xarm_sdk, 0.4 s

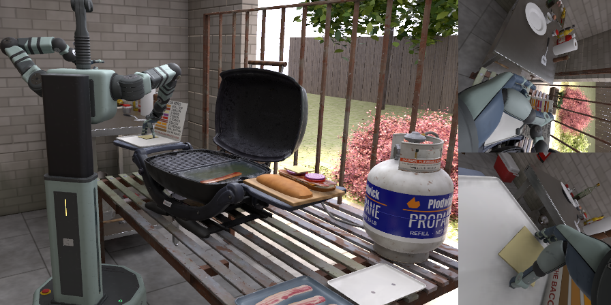R 575 -99 277, 1 2 -100, 58 82 2, 81, tips 13 -15 101, 18 90 104, 3 94 103, -10 94 99. L 466 116 658, 68 -73 1, -48 -43 77, 39, tips 12 -4 104, 13 -74 105, 6 -37 62, -8 -34 55. Base. Camera -1741 -946 772, 96 16 -24, 17 -99 2
right.set_servo_cartesian([575.4, -99.2, 277.2, 178.7, -0.2, 144.9])
right.set_gripper_position(850)
right.move_thumb(12.7, -15.1, 100.7)
right.move_index(17.6, 90.4, 103.7)
right.move_middle(3.4, 94.3, 103.2)
right.move_ring(-10.3, 94.2, 99.5)
left.set_servo_cartesian([465.9, 116.5, 658.5, 89.1, -39.9, 43.5])
left.set_gripper_position(413)
left.move_thumb(12.4, -3.7, 104.5)
left.move_index(12.7, -74.4, 105.1)
left.move_middle(5.5, -36.7, 62.4)
left.move_ring(-8.0, -33.8, 54.9)
base.move(0.0, 0.0, 0.0)

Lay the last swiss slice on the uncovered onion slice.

right.set_servo_cartesian([577.2, -96.0, 274.4, 178.7, -0.2, 144.9])
right.move_thumb(12.7, -14.6, 100.5)
right.move_index(17.6, 90.5, 103.1)
right.move_middle(3.4, 92.9, 103.7)
right.move_ring(-10.2, 94.2, 99.4)
left.set_servo_cartesian([465.9, 116.5, 658.5, 89.1, -40.0, 43.5])
left.move_thumb(12.1, -3.5, 104.9)
left.move_index(12.6, -74.9, 104.7)
left.move_middle(5.5, -36.7, 61.7)
left.move_ring(-8.0, -33.8, 55.0)
